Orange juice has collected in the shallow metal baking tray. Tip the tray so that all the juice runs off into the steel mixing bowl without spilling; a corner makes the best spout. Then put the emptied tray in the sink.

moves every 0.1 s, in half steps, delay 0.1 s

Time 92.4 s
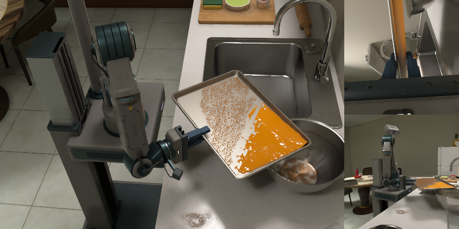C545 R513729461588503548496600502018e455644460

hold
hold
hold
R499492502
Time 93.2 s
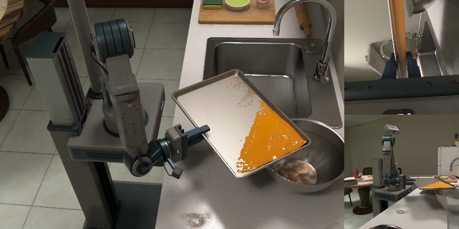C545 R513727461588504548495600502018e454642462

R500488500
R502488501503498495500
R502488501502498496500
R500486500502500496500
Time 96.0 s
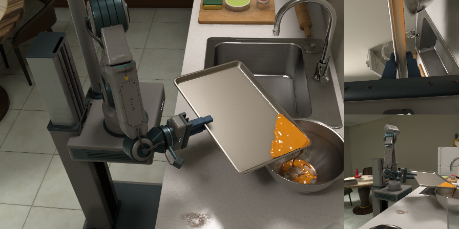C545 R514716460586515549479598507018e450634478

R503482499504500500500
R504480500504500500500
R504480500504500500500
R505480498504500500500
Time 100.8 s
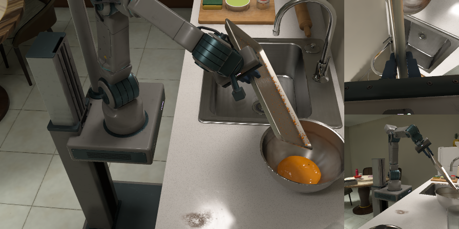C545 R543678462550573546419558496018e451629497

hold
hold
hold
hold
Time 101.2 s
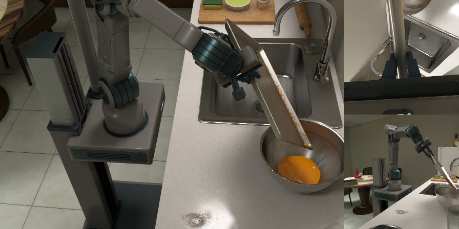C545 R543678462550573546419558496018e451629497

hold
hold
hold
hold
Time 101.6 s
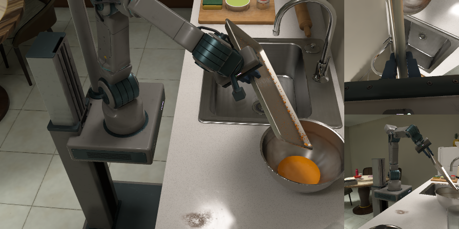C545 R543678462550573546419558496018e451629497

hold
hold
hold
hold
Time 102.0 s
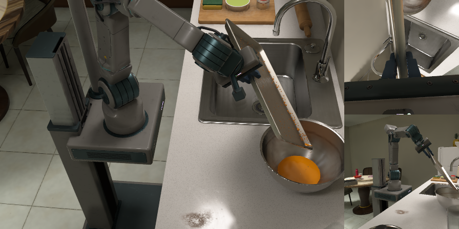C545 R543678462550573546419558496018e451629497

hold
hold
hold
hold
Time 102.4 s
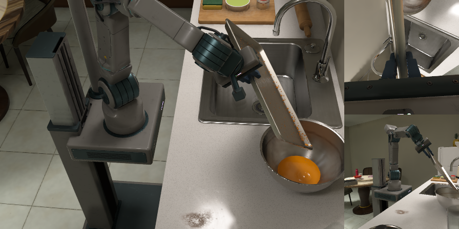C545 R543678462550573546419558496018e451629497

hold
hold
hold
hold
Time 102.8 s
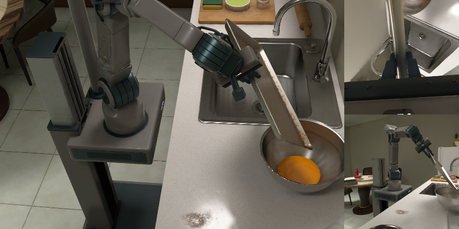C545 R543678462550573546419558496018e451629497

hold
hold
hold
hold
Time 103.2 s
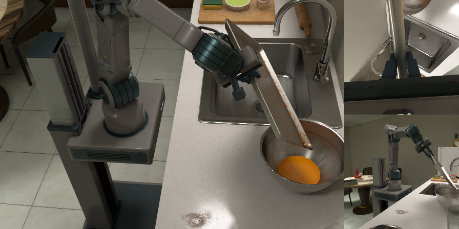C545 R543678462550573546419558496018e451629497

hold
hold
hold
hold
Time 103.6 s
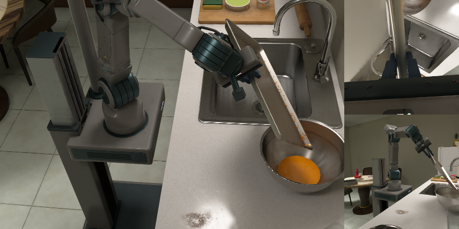C545 R543678462550573546419558496018e451629497

hold
hold
hold
hold
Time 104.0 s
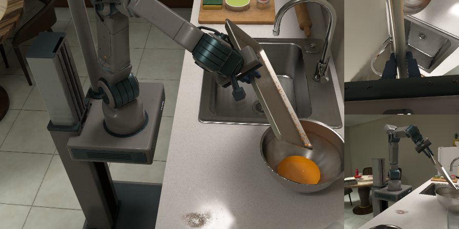C545 R543678462550573546419558496018e451629497

hold
hold
hold
hold
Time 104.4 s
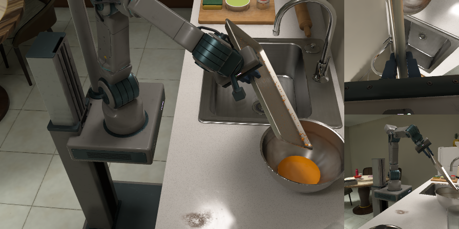C545 R543678462550573546419558496018e451629497

hold
hold
hold
hold
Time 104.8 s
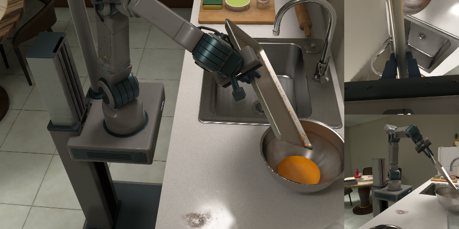C545 R543678462550573546419558496018e451629497

hold
hold
hold
hold
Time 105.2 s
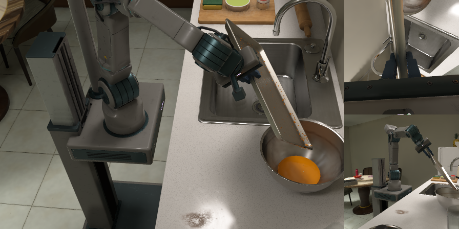C545 R543678462550573546419558496018e451629497

hold
hold
hold
hold
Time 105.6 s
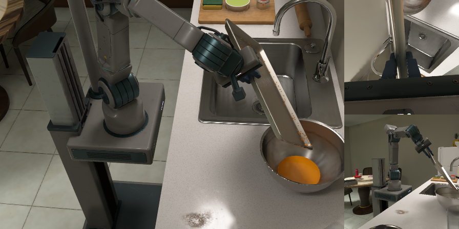C545 R543678462550573546419558496018e451629497

hold
hold
hold
hold
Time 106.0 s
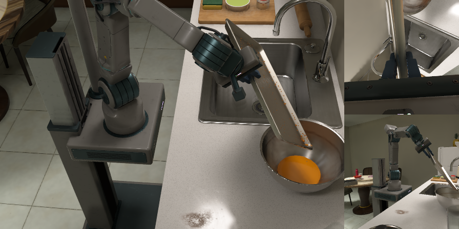C545 R543678462550573546419558496018e451629497

hold
hold
hold
hold
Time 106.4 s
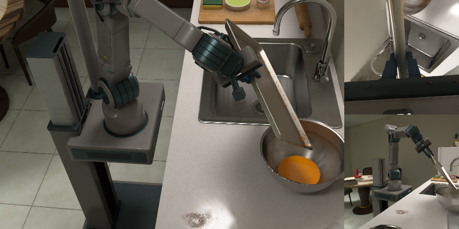C545 R543678462550573546419558496018e451629497

hold
hold
hold
hold
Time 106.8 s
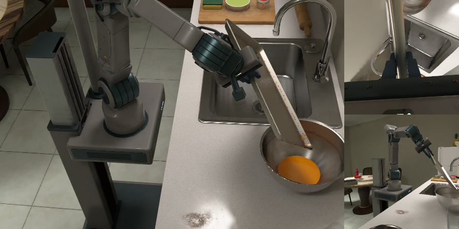C545 R543678462550573546419558496018e451629497

hold
hold
hold
hold
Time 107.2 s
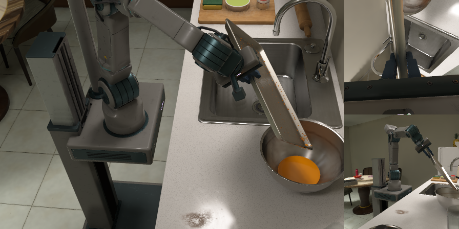C545 R543678462550573546419558496018e451629497

hold
hold
hold
hold
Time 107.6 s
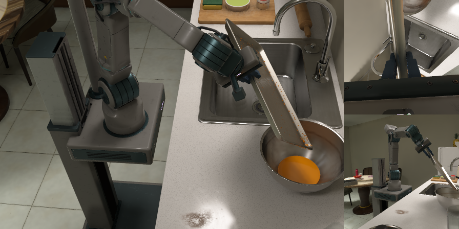C545 R543678462550573546419558496018e451629497

hold
hold
hold
hold
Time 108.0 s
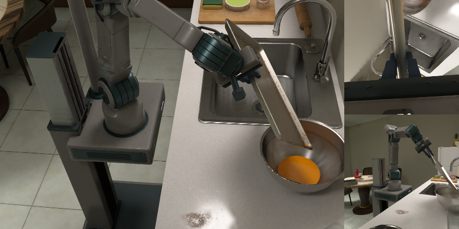C545 R543678462550573546419558496018e451629497

hold
hold
hold
hold
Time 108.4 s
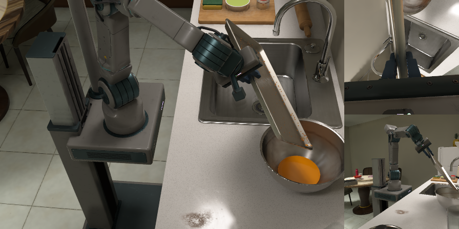C545 R543678462550573546419558496018e451629497

hold
R498496504502498496500
R498496508501496494500
R498496517501494489500
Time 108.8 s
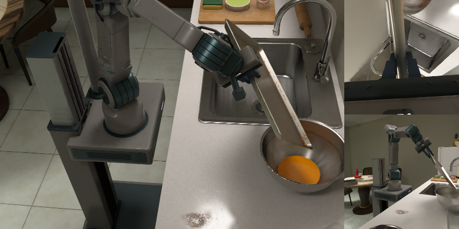C545 R543678463550573547420559495018e451629498

R497498523499492484500
R498502532496488480500
R498506539495486478500
R503512548494486475500
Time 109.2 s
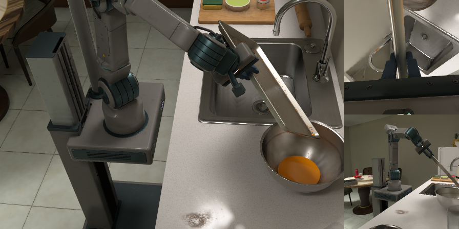C545 R543680470556568548429569486018e448629502

R507520555494488475500
R510528561494488477500
R516536563492490476500
R522546564493494479500
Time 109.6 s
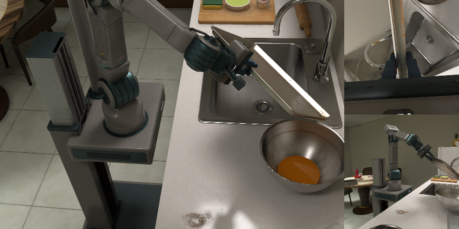C545 R546686482563561548443579475018e443628509

R525554568494496481500
R529560572495498482500
R531562573496502485500
R533562574497504487500
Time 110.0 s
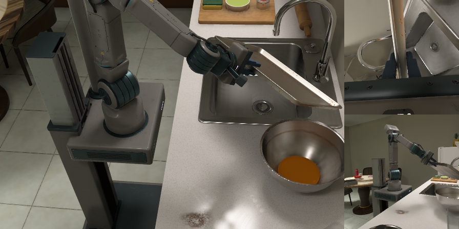C545 R552700497571556544453583470018e442628511

R531560573498506490500
R529556572499508493500
R526552569501508494500
R519544565501506494500
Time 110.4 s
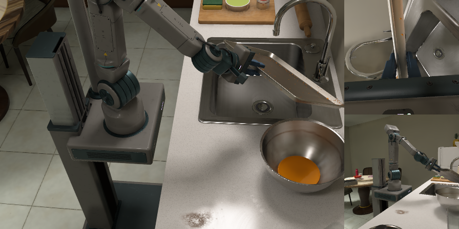C545 R559713513576554536455584470018e446628510

R516538559502508496500
R511530554504508497500
R509526554504506495500
R507522550503506495500
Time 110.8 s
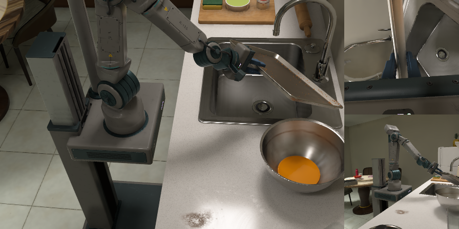C545 R561721524579553530453584474018e451629509

R501520547504508497500
R499514547504508497500
R498512546504508495500
R494512544504508495500
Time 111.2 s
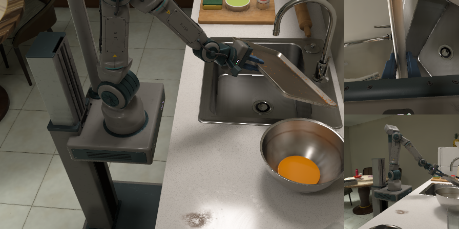C545 R561726534581553524451584478018e455629509

R490510547504508497500
R488508547504510497500
R485506548504510497500
R480504550502510496500
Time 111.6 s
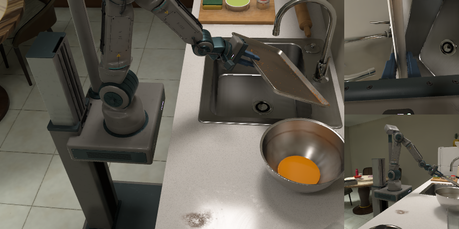C545 R558728544582554518448584483018e457629512

R474502552504510495500
R468498556504510495500
R463496557504512497500
R456492558504514497500
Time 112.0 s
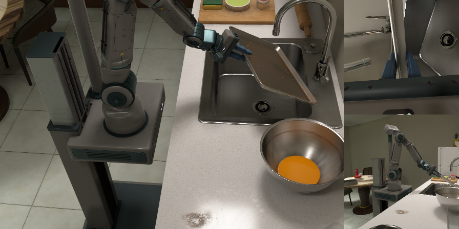C545 R552729555583555510446584489018e457630516

R449490559505514498500
R440484559505514498500
R433482559505516498500
R432480556505516498500
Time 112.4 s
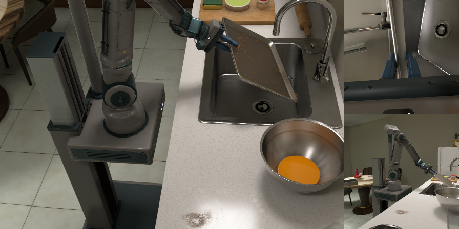C545 R539728568582557499443582498018e455630520

R435480551505514498500
R442480541505510498500
R454482531504508497500
R470486521504506497500
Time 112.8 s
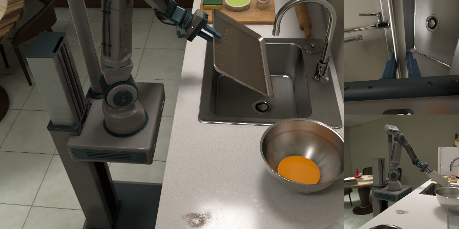C545 R526725577580559492441581505018e453630522

R482490514
hold
R496494498499502493500
hold
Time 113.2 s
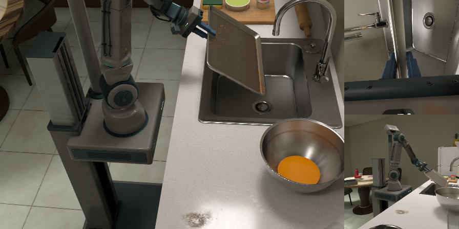C545 R523724578580559492441581507018e453630522

hold
R500494500
hold
R500494500498502495500
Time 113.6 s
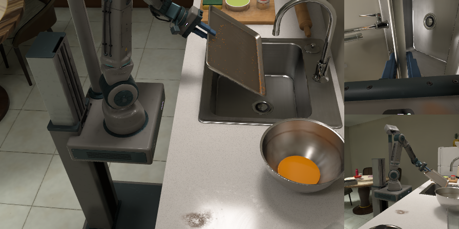C545 R523724578580559491442581507018e453630522

hold
hold
hold
hold
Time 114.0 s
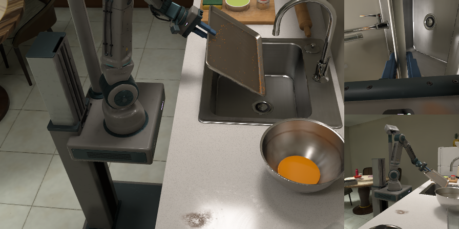C545 R523724578580559490442581507018e454630523

hold
hold
hold
R508504497499500497500
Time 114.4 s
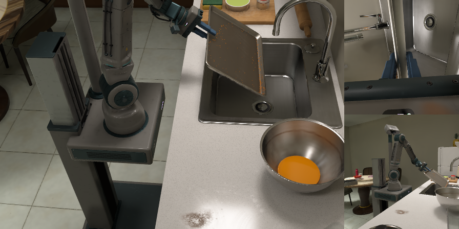C545 R523724578580559490442581507018e454630523

R518514495
R533530492
R547546490498502499500
R560560487497502501500
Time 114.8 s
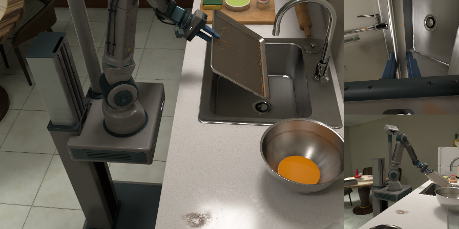C545 R530731577580560490441580507018e463632526

R567566486497502501500
R565568485497502501500
R560568487e590544516
R554568489498502499500e585546513
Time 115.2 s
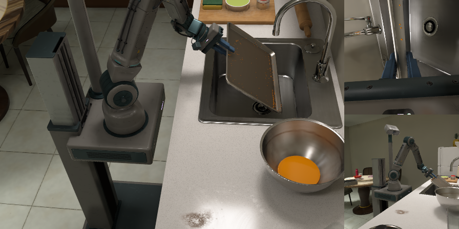C545 R544746575578562489439579507018e482640530

R549570491e577548516
R546568493e571548519
R544566493
R539558493
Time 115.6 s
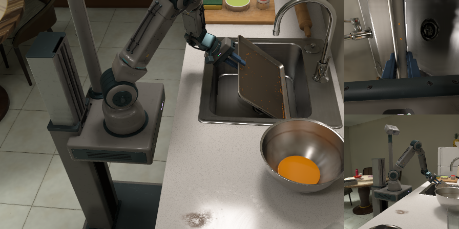C545 R555762573577562489438578507018e498651533

R532550494
R526538497
R519530498
R515522496
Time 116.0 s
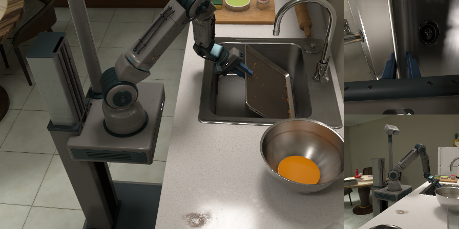C545 R561772572577563488438578507018e506659536

R510516498
R507510499
R505508498500500500517
R504502497501500503500
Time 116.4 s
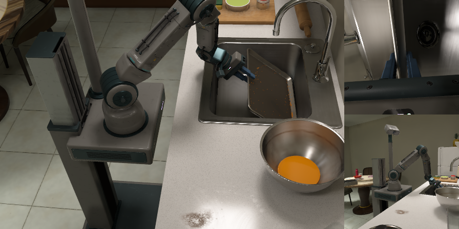C545 R563776572577563489437578507027e508662536

R501502498501500503533
R503504499500500504500
R505506498501500507529
R511508496502500510500
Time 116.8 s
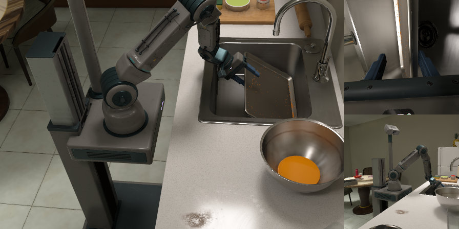C545 R564777572574566489434575508089e508662535

R511512496501500512521
R511518496502500514500
R510526498503500517500
R504538500503498517500e522522486
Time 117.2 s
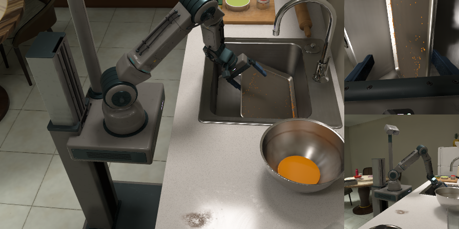C545 R565781572566574490426567509110e510663533

R500550500503498517500
R496558500505498518500
R496556500504500520500
R496554500502500519500
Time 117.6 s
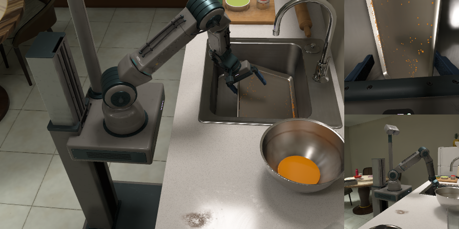C545 R564792572554584493417555510110e515669531

R498550499503500517500
R498546499504500515500
R496542500503500513500
R491532500501498512500e517526493
